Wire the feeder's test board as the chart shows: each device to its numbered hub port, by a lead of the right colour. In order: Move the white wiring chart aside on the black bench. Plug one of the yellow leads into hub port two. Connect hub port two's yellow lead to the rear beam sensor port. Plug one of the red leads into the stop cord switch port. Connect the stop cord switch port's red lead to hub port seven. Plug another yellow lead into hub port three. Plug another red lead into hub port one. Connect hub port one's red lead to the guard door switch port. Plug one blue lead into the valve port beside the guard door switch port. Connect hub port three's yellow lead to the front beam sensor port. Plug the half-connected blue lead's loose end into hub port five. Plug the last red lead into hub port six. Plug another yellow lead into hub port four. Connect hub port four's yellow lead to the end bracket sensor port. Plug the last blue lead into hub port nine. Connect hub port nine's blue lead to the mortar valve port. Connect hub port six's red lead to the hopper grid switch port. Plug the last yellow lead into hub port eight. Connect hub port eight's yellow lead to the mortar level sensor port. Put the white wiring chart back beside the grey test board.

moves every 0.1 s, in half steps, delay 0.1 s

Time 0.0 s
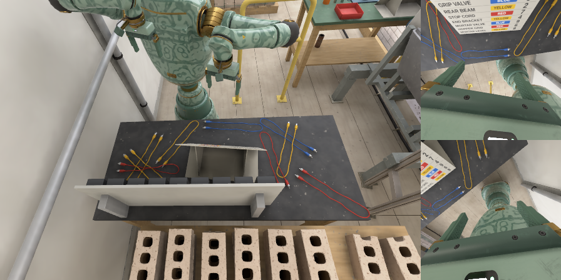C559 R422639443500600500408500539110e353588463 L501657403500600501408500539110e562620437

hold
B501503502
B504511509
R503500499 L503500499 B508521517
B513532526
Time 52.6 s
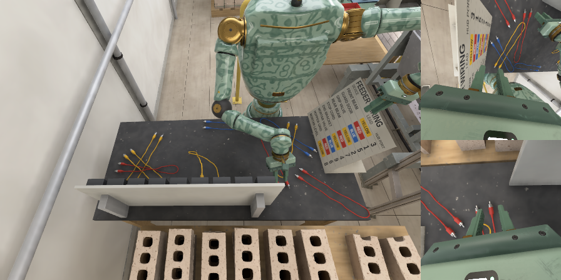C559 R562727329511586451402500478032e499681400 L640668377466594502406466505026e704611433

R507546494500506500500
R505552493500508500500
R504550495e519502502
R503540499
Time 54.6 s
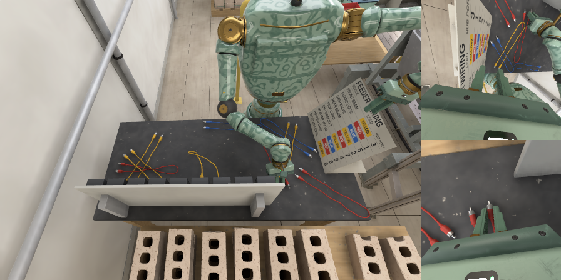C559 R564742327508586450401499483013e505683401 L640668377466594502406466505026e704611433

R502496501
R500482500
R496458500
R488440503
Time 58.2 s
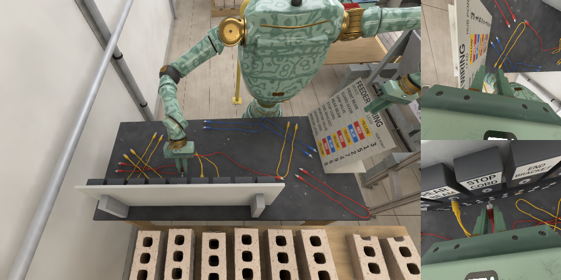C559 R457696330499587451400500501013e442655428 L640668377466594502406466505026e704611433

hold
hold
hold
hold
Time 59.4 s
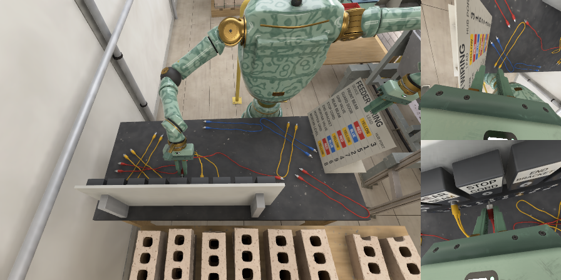C559 R457697327500588452400500501013e444656425 L640668377466594502406466505026e704611433

R499498478
R500498476
R500498474
hold
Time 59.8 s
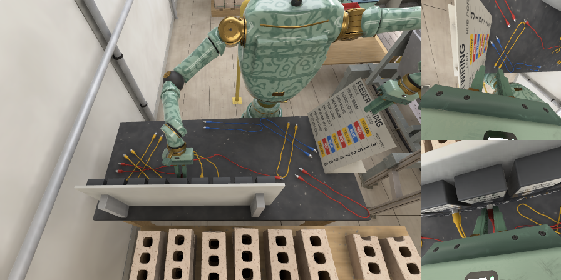C559 R457697323500588452400500501013e447658420 L640668377466594502406466505026e704611433

hold
R500498489
hold
hold
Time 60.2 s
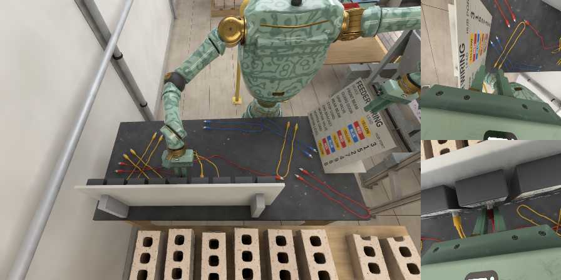C559 R457697322500588453400500501013e448658418 L640668377466594502406466505026e704611433

hold
hold
hold
hold
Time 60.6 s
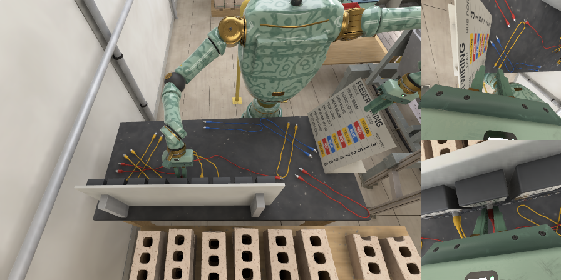C559 R457697322500588453400500501013e448658418 L640668377466594502406466505026e704611433

hold
hold
hold
hold
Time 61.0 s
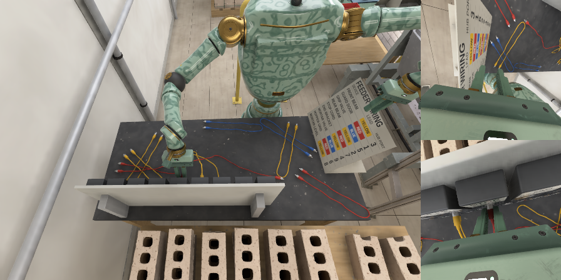C559 R457697322500588453400500501013e448658418 L640668377466594502406466505026e704611433

hold
hold
hold
hold
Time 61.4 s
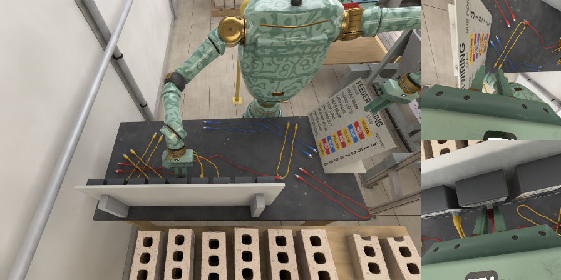C559 R457697322499588453400500501013e448658418 L640668377466594502406466505026e704611433

hold
hold
hold
hold
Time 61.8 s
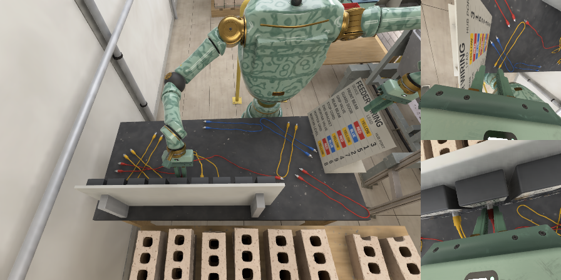C559 R457697322499588453400500501013e448658418 L640668377466594502406466505026e704611433

R501500494
R502500501496500500513
hold
hold
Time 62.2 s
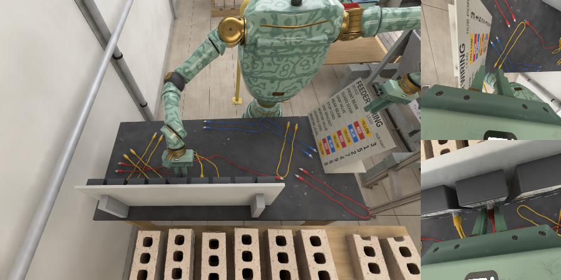C559 R457697321500588452400500500027e448658419 L640668377466594502406466505026e704611433

hold
R500498504
R500492509
R499484517
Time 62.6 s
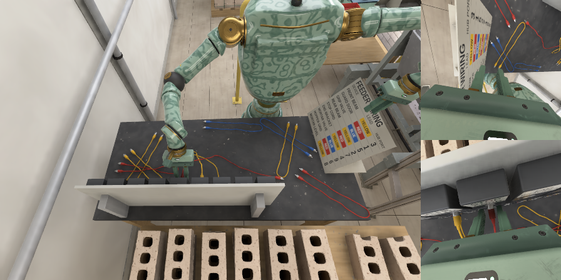C559 R457697322499588452400500500026e448658419 L641668377466594502406466505026e704611433

R500472535
R502462555
R506458572500498500500
R513462580500494500506
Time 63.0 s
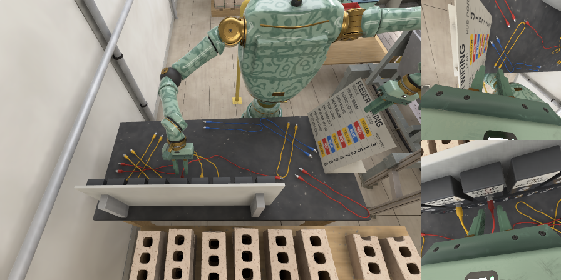C559 R457692329499587451400499501026e443654425 L640668377466594502406466505026e704611433

R537482566500486500500
R563504545498478499500
R590526519496468498500
R603538503494462498500
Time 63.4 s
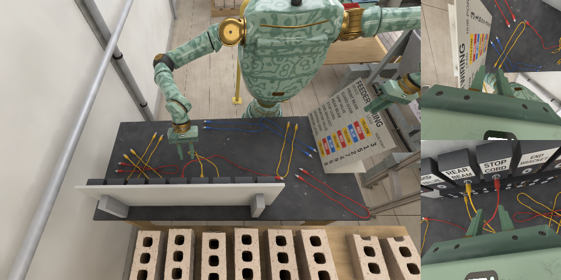C559 R465688342503587450400499492032e437647436 L640668377466594502406466505026e704611433

R613544497494460498500
R613544497494458498500
R613544497493458497500
R613544497493460497500
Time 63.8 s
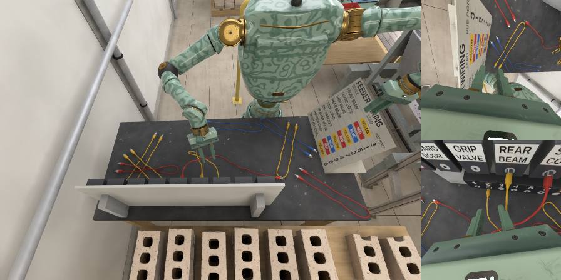C559 R487697342519585450407500464032e441656432 L640668377466594502406466505026e704611433

R613542497493460497500
R611542496493460495500
R611544496493460495500
R613544497495460496500
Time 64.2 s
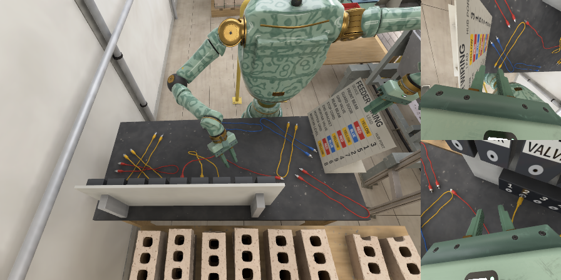C559 R511706341536582454421500438032e450668425 L640668377466594502406466505026e704611433

R613544497495460496500
R611542496496460494500
R611542496496462494500
R610542498496462494500
